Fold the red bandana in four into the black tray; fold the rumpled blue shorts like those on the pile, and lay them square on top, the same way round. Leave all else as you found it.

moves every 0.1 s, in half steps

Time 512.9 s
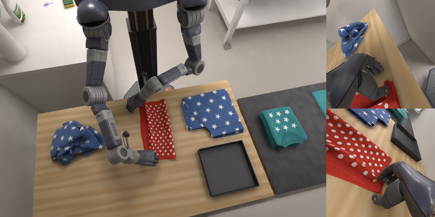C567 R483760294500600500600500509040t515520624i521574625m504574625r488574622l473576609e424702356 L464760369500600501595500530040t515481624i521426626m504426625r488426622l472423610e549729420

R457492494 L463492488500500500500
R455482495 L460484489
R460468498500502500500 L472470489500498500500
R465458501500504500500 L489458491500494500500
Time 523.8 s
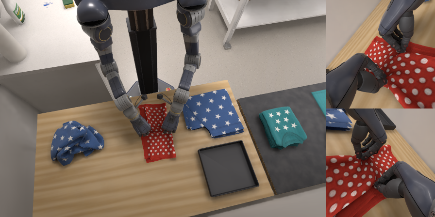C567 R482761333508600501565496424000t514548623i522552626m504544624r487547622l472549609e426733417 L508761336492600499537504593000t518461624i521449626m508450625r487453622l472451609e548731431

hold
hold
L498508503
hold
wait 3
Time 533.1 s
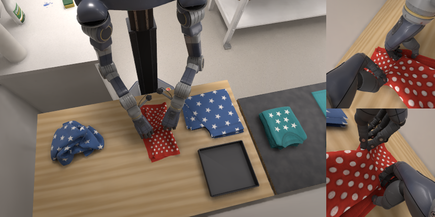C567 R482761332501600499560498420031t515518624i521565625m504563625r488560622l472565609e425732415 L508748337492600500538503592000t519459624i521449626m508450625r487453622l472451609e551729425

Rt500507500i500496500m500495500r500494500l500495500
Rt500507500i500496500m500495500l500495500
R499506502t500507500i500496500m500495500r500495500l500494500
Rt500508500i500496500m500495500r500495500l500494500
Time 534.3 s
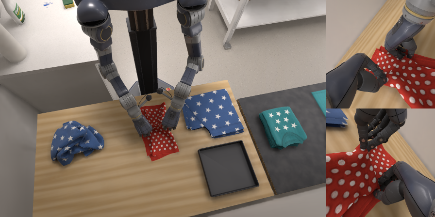C567 R483761332501600498561498420005t515530625i521550625m504549626r488547622l472549610e425732415 L508748337492600500538503592000t519459624i521449626m508450625r487453622l472451609e551729425

R499506502t504535486i498485493m501491495
Rt506541478i498480489m501489493
hold
R501506503m502489494
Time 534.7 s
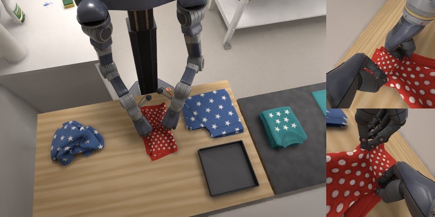C567 R483761332502600498561498420000t515538623i521550625m504547625r488547622l472549610e425732415 L508748337492600500538503592000t519459624i521449626m508450625r487453622l472451609e551729425

Ri497478489
Rt506538479
hold
Ri497477488
Rt506539478
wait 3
R499504502
R499506502
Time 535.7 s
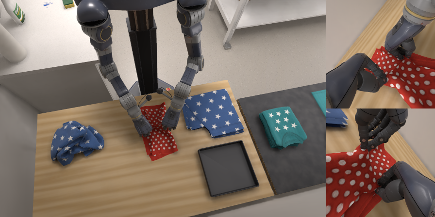C567 R483761332502600498561497420000t515538624i521549625m503546625r488547622l472549610e425732415 L508748337492600500538503592000t519459624i521449626m508450625r487453622l472451609e551729425

hold
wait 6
R499502502
R497496501502498501500
R497488501503496499500 L502498501498500499500
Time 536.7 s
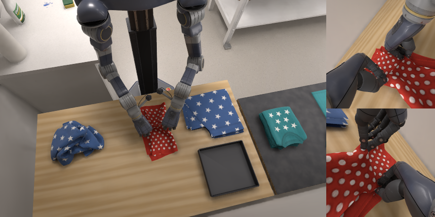C567 R482760332501600499561498421000t515539624i521550625m503546625r488547622l472549610e425732415 L508748336492600500538503592000t519459624i521449626m508450625r487453622l472451609e551729425

R497478501504496497500 L501496503
R497468501502496497500 L500494504
R496464503502496497500 L501492503
R496464503504496497500 L502492501498498499500
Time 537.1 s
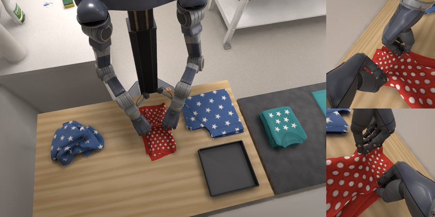C567 R482754332504600501564499423000t515539623i521550625m503546625r488547622l472549610e422732410 L508747337492600500538503593000t519459624i521449626m508450625r487453622l472451609e551729425

R497464501504496497500 L501490503
R497464501502496497500 L501488503
R497464501502498497500 L501484503
R499464502502498497500 L500480504501498503500
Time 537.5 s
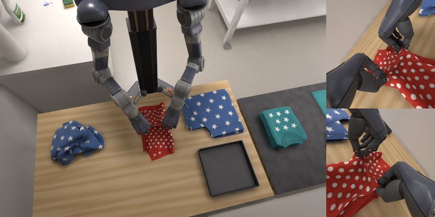C567 R482746332506600503565499424000t515539623i521550625m503546625r488547622l472549610e418730404 L509744337492600499537504593000t519459624i521449626m508450625r487453622l472451609e552729424

R499466502500496496500 L500476504
R496470503 L501474503
R496474503 L501478503
R499480502501498498500 L499484502
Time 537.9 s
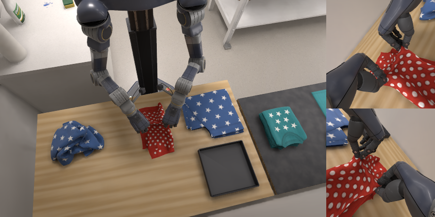C567 R481740332508600503567497426000t515539623i521550625m503546625r488547622l472549610e416729400 L509739337491600499536504593000t519459624i521449626m508450625r487453622l472451609e553728422

R499486502 L501488503
hold
hold
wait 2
R501502503
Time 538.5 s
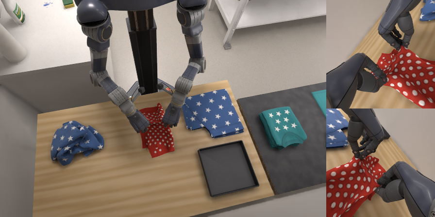C567 R481739332508600504567497426000t515539623i521550625m503546625r488547622l472549610e416729399 L509738337491600500536504593000t519459624i521449626m508450625r487453622l472451609e553728421

R501506503499502502500 L499502502
R501514503 L499506502501498503500
R503518504496504503500 L499508502
R502524505496504503500 L500508500500500500500
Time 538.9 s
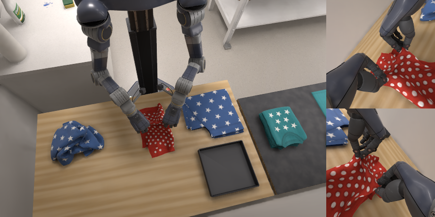C567 R481742332507600503566497425000t515539623i521550625m503546625r488547622l472549610e417730401 L508739337490599500535504593000t520459624i521449626m508450625r487453622l472451609e553728422

R502526505498504503500e506506522 L501510503
R503528504497504505500e507506520 L499510502
R503528504495506504500e512506523 L499512502
R502530505498506503500e515506527 L499512502
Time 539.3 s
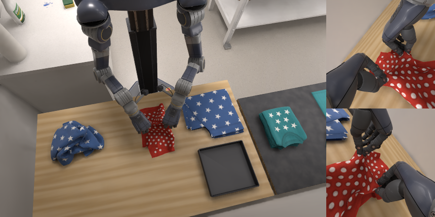C567 R482748333504600500563498422000t515539623i521550625m503546625r488547622l472549610e420731407 L508742337490600500536503593000t520459624i521449626m508450625r487453622l472451609e552729423

R502528505498504503500 L499510502
R503524504498504503500 L499508502
R503522504498504503500 L499508502
R501516503 L500506500
